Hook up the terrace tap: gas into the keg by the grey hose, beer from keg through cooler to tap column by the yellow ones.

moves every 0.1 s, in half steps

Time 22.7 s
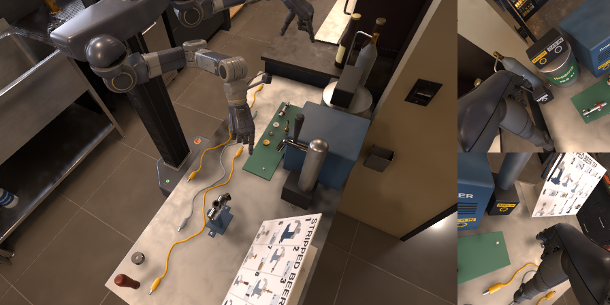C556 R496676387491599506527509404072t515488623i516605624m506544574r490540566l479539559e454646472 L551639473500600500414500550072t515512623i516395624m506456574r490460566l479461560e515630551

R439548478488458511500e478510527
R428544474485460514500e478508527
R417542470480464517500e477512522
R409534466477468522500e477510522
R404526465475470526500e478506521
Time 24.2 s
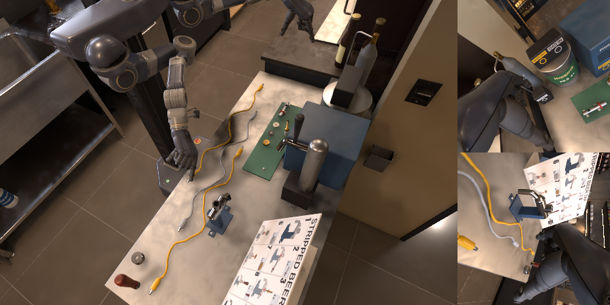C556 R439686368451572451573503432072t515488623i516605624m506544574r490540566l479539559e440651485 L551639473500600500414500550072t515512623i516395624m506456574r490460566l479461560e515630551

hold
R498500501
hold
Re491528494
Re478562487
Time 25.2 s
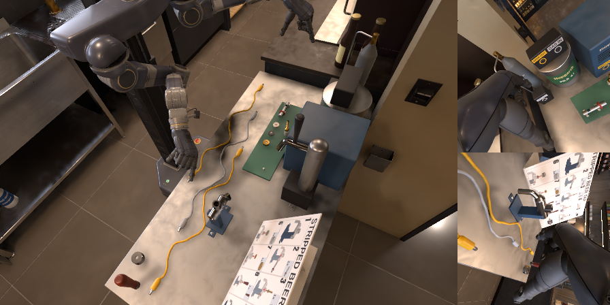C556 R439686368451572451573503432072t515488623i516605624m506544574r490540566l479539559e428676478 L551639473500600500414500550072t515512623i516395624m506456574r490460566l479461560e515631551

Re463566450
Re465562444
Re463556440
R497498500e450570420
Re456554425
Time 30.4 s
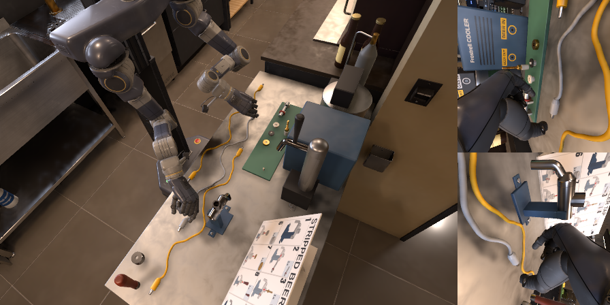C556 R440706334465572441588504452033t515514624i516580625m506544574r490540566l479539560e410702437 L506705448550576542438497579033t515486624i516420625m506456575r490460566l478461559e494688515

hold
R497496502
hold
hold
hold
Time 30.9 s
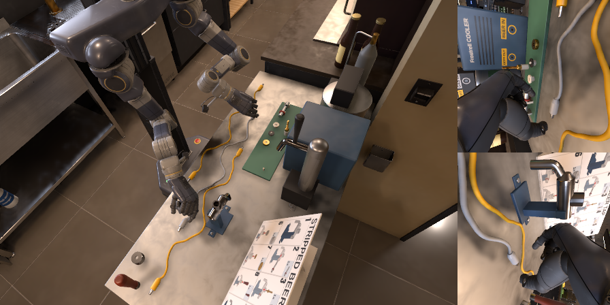C556 R439705334465572441588504452033t515514624i516580625m506544574r490540566l479539560e410702437 L506705448550576542438497579033t515486624i516420625m506456575r490460566l478461559e494688515

R499510498t500505500i500495500 L500508503t500494500i500505500
R498522497498498501500 L502520503
R496530495t500505500 L504528505502500499500
R498532497t500504500i500495500 L502530503t500496500i500505500e498504514
R499530498t500504500 L500530503t500496500e498502511
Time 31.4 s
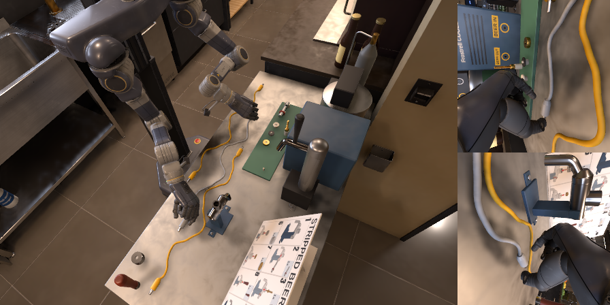C556 R439711332465572440588504453025t515519625i516575625m506544574r490540566l479539560e404704437 L506711449550575543438496579024t515480624i516425625m506456575r490460566l478461559e492689518

R497524500t500504500i500495500 L500526503t500496500i500505500
R498518501t500504500i500495500 L500518503t500496500i500505500
R500512503t500504500 L500510503t499496500i499505500
R500506503t499505500i499495500 L498506501t499496500i499505500
Ri499495500 Lt500495500i500505500
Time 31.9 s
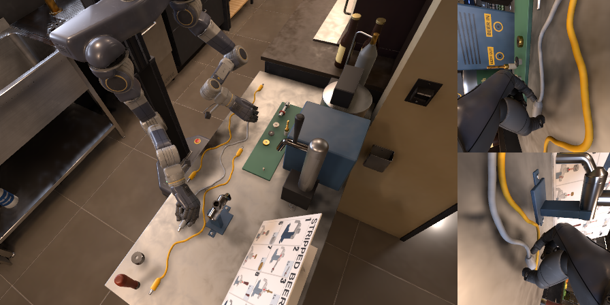C556 R439716332465572440588504453015t515526625i515568626m506544574r490540566l479539560e399704436 L507716449550575543438496579014t515474625i515433626m506456575r490460566l478461559e491690519

Rt500505500i500495500 Lt500495500i500505500
Rt500505500i500494500 Lt500495500i500506500
Rt500505500i500494500 Lt500495500i500506500
Rt500505500i500494500 L500498503t500498500i500502500
Rt500505500 Lt501488496i502512496m500500498r500500499
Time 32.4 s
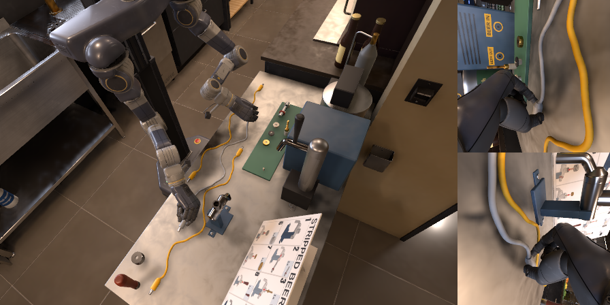C556 R439716332465572440588504453006t515531625i515561626m506544574r490540566l479539560e399704436 L507716449550575543438496579008t515470625i515438626m506456575r490460566l478461559e491690519

Rt501512496i502488496m500500499r500500499l500500499 Lt503476491i505524490m500500497r500500497l501499498
Rt503524490i505476489m500500497r500500497l500500497 Lt504467485i506532484
Rt504533484i507467482l501500497 Lm500500497r500500497l501499497
Ri506469484m500500497r500500497 Lt508468486m500500497r500500497
Rt504533485i506469484m500500497r500500497l501501498 Lt513469486m500500497r500500497l500500498
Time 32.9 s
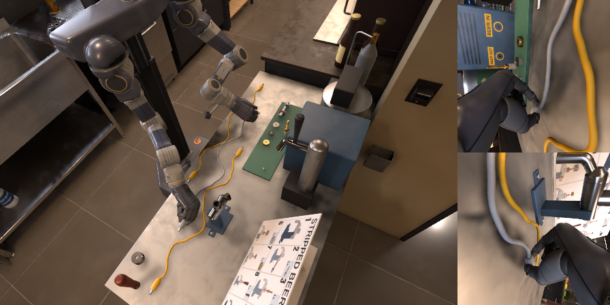C556 R439716332465572440588504453003t515533624i516559625m506544571r490540563l479539557e399704436 L507716449550575543438496579002t508467623i518442625m506456570r490460562l479460556e491690519

Rm500500497l500500498 Lm500500497r500500497l500500498
Ri506469484m500500497r500500497l500500498 Lt514470487i503526487m500500497r500500497l500500498
Rm500500497r500500497l500500498 Lt513478492i502518493m500500497l500499498
Lt511484495i500512496m500500497r500499497l500499498
Rm500500497r500501497l500501498 L498498501m500500497l500499498
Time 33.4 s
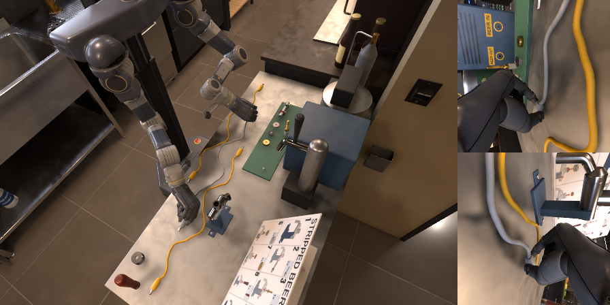C556 R439716332465572440588504453003t515533624i516559625m506544567r490540559l479540554e399704436 L507716449550575543438496579005t518468624i516440625m506456565r490459558l478459553e491690519

L497498502t505483495m500500497r500499498l500499498
Rm500500497l500501498 Lt502483495m500499498r500499498
Lt500482494i502515494
Rm500501498r499501499l500501499 Lm500499499r500499499
Lt501481493i503517494r499498499
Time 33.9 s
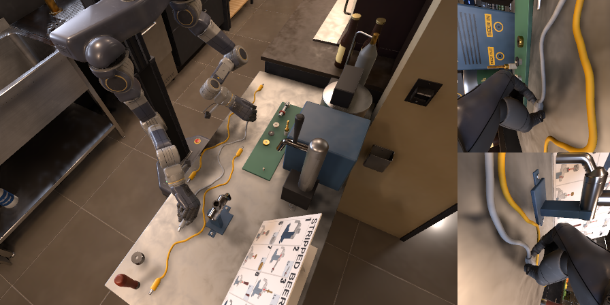C556 R439716332465572440588504453004t515533624i516559625m506545564r490541556l478541551e399704436 L506716449550575543438496579005t518468625i516440625m506455563r490458556l478458551e491690519

Lt500490497i501509497r500499500
Rm500500499r500502499 L498496501t501500500i500500501r500501500
Lt501502500i500499500m500500501
Lt501503500i500498500r500501500
L500498500t500504500i500497499
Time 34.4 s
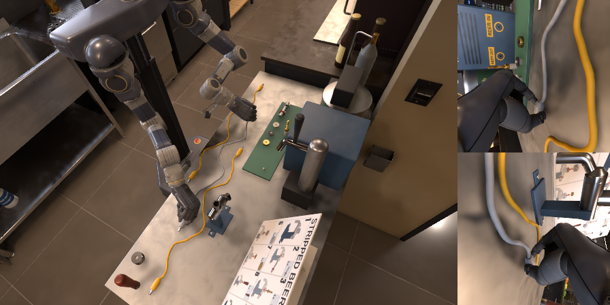C556 R439716332465572440588504453004t515533624i516559625m506545563r490543556l478542551e399704436 L506715449550575543438496579009t519471625i515438626m506455563r490459556l478458551e491690519

Lt499506500i500493500m500501503r500501502l500501501
Lt497505500m500502504r500501504l501503503
Lt497503500m500503505r500501507l500501504
Lm500502505l500501503
Lt498500500m500500506l500500502
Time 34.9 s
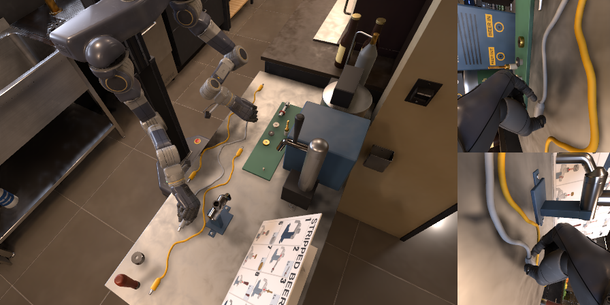C556 R439716332465572440588504453004t515533624i516559625m506545563r490543556l478542551e399704436 L506715449550575543438496579016t516476625i515431626m506458569r490460563l478460555e491690519

Lm500498504r500500502l500500503
Lt499493500i500506500m500499504r500500503l501501504
Lm500499502
Li500506500
Lt500495500i500507500l500500501
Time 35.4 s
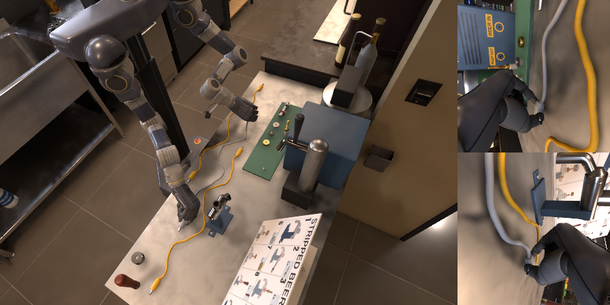C556 R439716332465572440588504453004t515533624i516559625m506545563r490543556l478542551e399704436 L506715449550575543438496579008t515470625i516437626m506456574r490460566l479461559e491690519

Lt500495500i500507500
Lt500499500i500505500
L500500503t501487496i502513495m500500499r500500499l500499499
Lt503475490i505524489m500500497r500500497l501500497
Lt505465483i507532482
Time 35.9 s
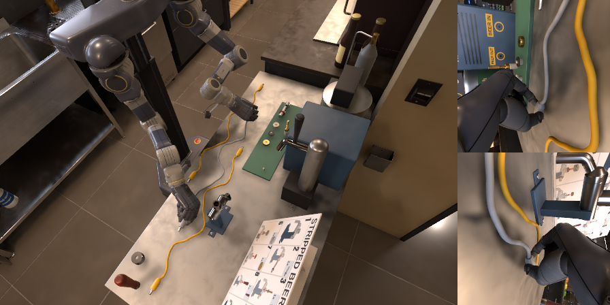C556 R439716332465572440588504453004t515533624i516559625m506545563r490543556l478542551e399704436 L507715449550575543438496579004t515467625i516442625m507456572r490460564l479461558e491690519

Li506530484m500500497r500500497l501499497
Lt504466484i506531484m500500497r500500497l501499497
Lm500500497
Li506531484m500500497r500500497l500500498
hold
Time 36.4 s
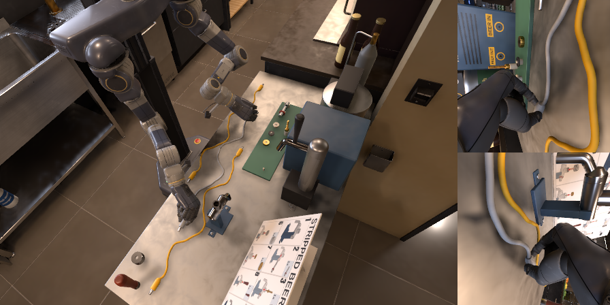C556 R439716332465572440588504453004t515533624i516559625m506545563r490543556l478542551e399704436 L507715449550575543438496579002t512466624i516442625m507456568r491460560l479460554e491690519

Lt507467485m500500497r500500497l500500498
Lt507474490i504525489m500500497l500499498
Lt507482494i503517494m500500497r500499497
Lt506484495i502514495m500500497l500499498
Lt506481493i502518492r499499499
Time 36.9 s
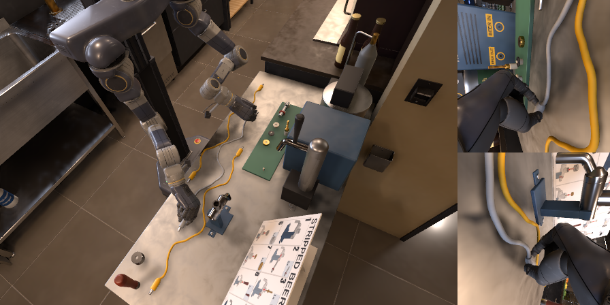C556 R439716332465572440588504453004t515533624i516559625m506545563r490543556l478542551e399704436 L507715449550575543438496579003t513467624i517441626m507456564r491459557l479459551e491690519

R501486504499500498500 L500492503t506477491i502522490m500499498r499498499l500499499
R502462509499496496500 L501480504500502500500t506478492i503519492
R507436520500488493500 L506464511501504502500t505483495i499515495
R519414536498478487500 L512450519501508504500i493516493r500499499
R531406552498470481500 L518446527502512506500t508486496i498516494r500499500
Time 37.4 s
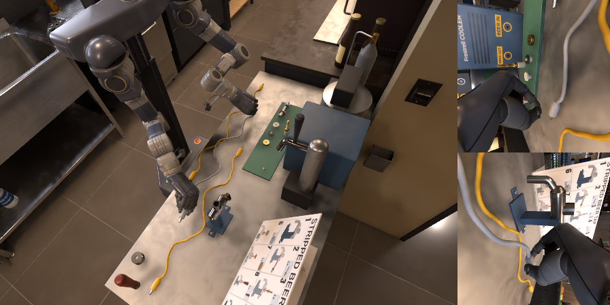C556 R442703336475573436592498461004t515533624i516559625m506545563r490543556l478542551e402704436 L508708451550576542441495581000t516459622i517449624m507455562r490458556l478458551e493688521

R538410561499464478500e521498502 L524450535503514508500t501490496i502511495
R544416565498458477500e523498500 L527454540503518510500t501486494i503514494
R538438554497464482500e522498499 L524466532503518508500t498501502i499498502m500502512r500503510l501503509
R520470527498482491500 L512484516t499502502
Lt499501502i494499501
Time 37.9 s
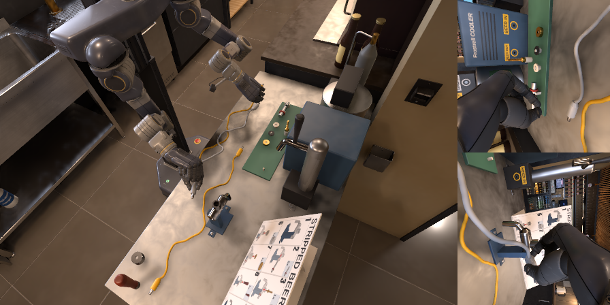C556 R453685350507573432598482491004t515533624i516559625m506545563r490543556l478542551e406703436 L514698458550578537453489588000t515460624i517447626m507457573r490460565l479461558e497685530

Lt500497500i498503500r500500503
R497500500 Lt502487495i502513494m500499499r500499499l500500499
Lt504474488i505526487m500500497r500500497l500500497
Lt503477490i504523489r500500497l501500497
Rt505533485 Lt502485494i502515494m500500497r500500498
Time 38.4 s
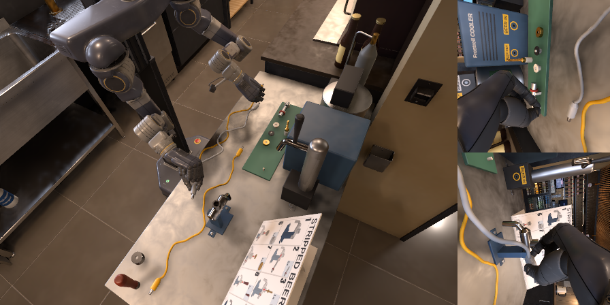C556 R453685350507573432598482490004t515533624i516559625m506545563r490543556l478542551e407703436 L514698458551578537453489587000t513457623i517449625m507457571r490460563l479461557e497685530

R498498501 L498508507500492497500t503490496i502510496m500500499
L494520512500482493500t502503499i500498499m500500501r500500501l500500501
L493530518500472490500t501514500i499486500m500500504r500500502l500500502
L491536522500466487500t500516500i498483501
L491534522500466487500t500513501i498486501r500500502l500500502
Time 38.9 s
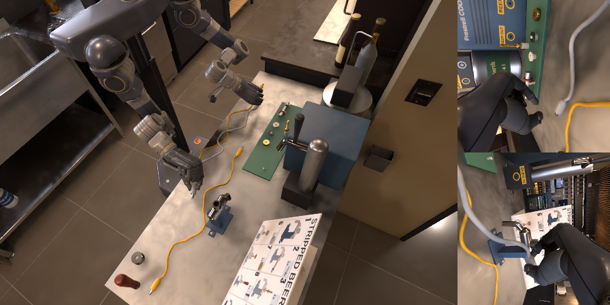C556 R453685350507573432598482490004t515533624i516559625m506545563r490543556l478542551e407703436 L513705463547574548434494574009t514470623i516436626m507457574r490460564l479461558e493688529

L493528518502472489500r500500502
L497530512501482492500t501501501
L500534510
L501532504
L498526501t500499500
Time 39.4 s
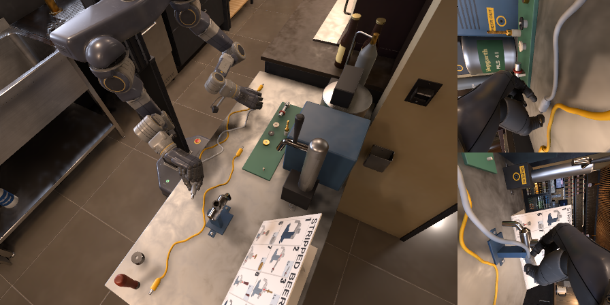C556 R453685350507573432598482490004t515533624i516559625m506545563r490543556l478542551e407703436 L512714465545571554425497567014t515473624i515432626m507457574r490460566l479461559e489691529

L494518495
L490508490
L487502490e504500485
L488502491e505498486
L494500495t501499500i500501500
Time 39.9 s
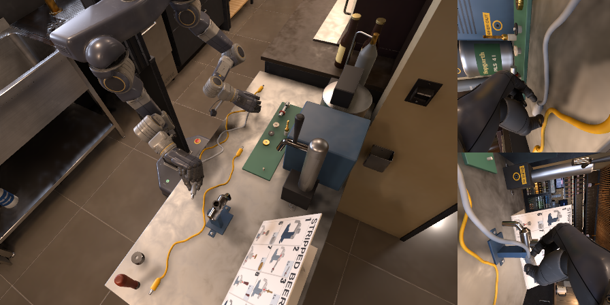C556 R453685349507573432598482490004t515533624i516559625m506545563r490543556l478542551e407703436 L510716463545571554426497567013t513473624i515432626m507457574r490460566l479461559e489692527

Lt502499500
hold
L498500501t503499500
Lt502498500i500502500
Lt501495500i500506500
hold
L497500502t501495500i500506500
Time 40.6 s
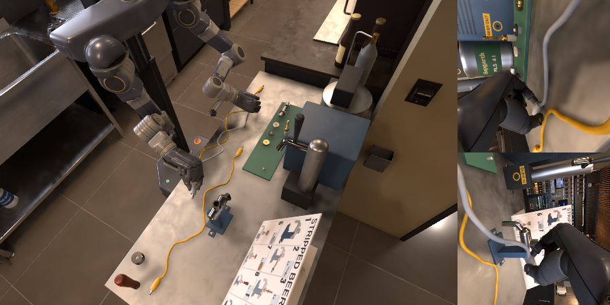C556 R453685349507573432598482490004t515533624i516559625m506545563r490543556l478542551e407703436 L510716463545572554426497567007t514469624i515438626m507457574r490460566l479461559e489692526

Lt501495500i501507500
Lt501492498i501510497m499500499r500500499
Lt503480493i504521491m500500497r500500497l500499498
Lt504469486i506531484l500500497
Lt504467485i506531484m500500497r500500497l501500497
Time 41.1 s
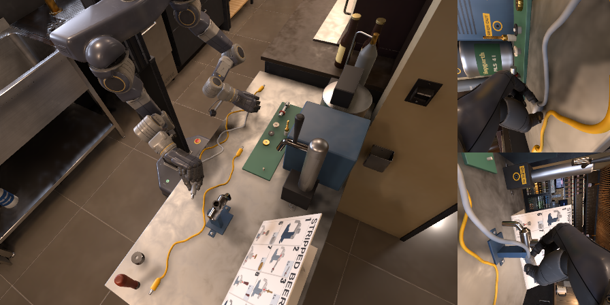C556 R453685349507573432598482490004t515533624i516559625m506545563r490543556l478542551e407703436 L510716463545571554426497567004t515467624i516441625m507456572r490460564l479461558e488692526

Lt504467485i506532484m500500497r500500497l501500498
Lm500500497r500500497l501499498
Lm500500497r500500497l500500498
R503492508501494494500 L501488502t505468485i506532483m500500497r500500497l500500498
R512480516504486489500 L504472502501502502500
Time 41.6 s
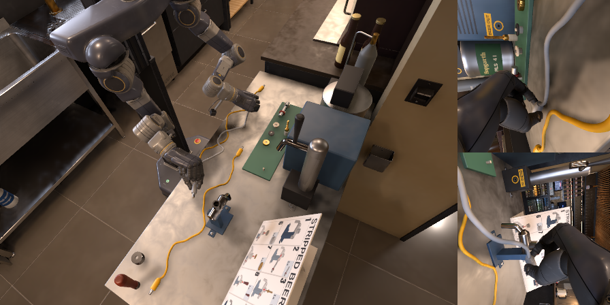C556 R454684351511573433598479493004t515533624i516559625m506545563r490543556l478542551e407703436 L510714463545572554426496567003t514466624i516441626m507456567r490460559l479461554e489692526

R525466526508476481500 L510454507501506504500m500500497r500499497l500499498
R536454538509466476500 L518440514500512507500
R543448548511460474500 L527436522502518509500m500500497l500499498
R547446552510456477500 L534440529503524510500
R553448558510454480500e567470472 L537450532502528513500t505468485m500499498r499499499l500499499
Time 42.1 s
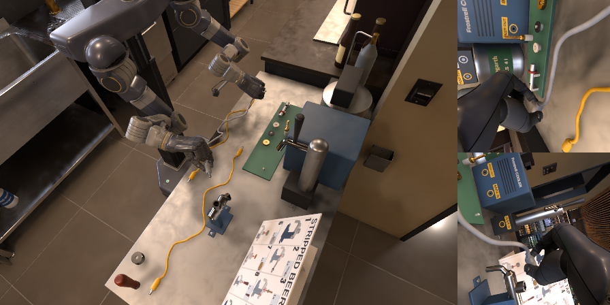C556 R467671363548573450588459524004t515533624i516559625m506545563r490543556l478542551e423699430 L517699468547574547438489578003t514466624i516441626m507456564r491459557l479459552e494687532

R557448562508454481500e563468478 L537458532502530513500
R560448567506454485500e546476478 L537468532503530510500
R564450569504454489500e517488470 L538474531502530509500r500498499
R566454571502456493500e501496464 L538478531500532507500
R564458572502458496500e510492470 L539482528500532507500
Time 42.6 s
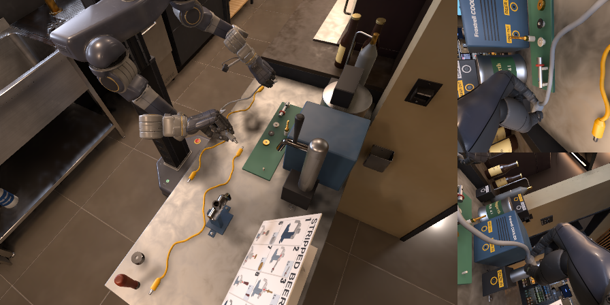C556 R486658383570568479566449555004t515533624i516559625m506545563r490543556l478542551e432694423 L528691476552578534465483592003t514466624i516441626m507455563r490457556l478459551e493681549

R568462574499460498500e519484476 L538486527499532506500
R571464574496462501500 L539490526501534504500
R572466576494464502500 L539496526500534503500
R572470579490466503500 L541498524498532501500
R573474578488470504500 L541500522497532500500e486480538
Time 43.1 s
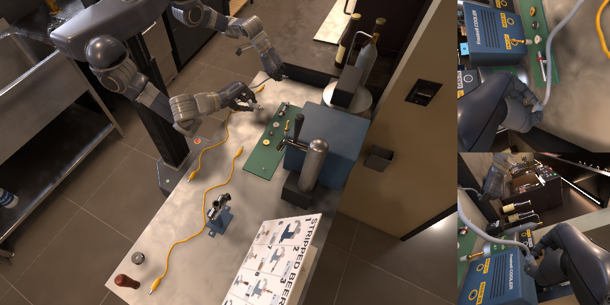C556 R506649405572570500544455578004t515533624i516559625m506545563r490543556l478542551e441686419 L540690482558580516496483598003t515466624i516441626m507455563r490457556l478459551e488676563

R575476576488474507500 L542502519496534498500
R578482577486478508500 L543506518495534496500
R580488577482480509500 L544510515495532496500
R581494574479484508500e540456520 L547514512494532495500
R584500572479490508500 L549516508491532492500
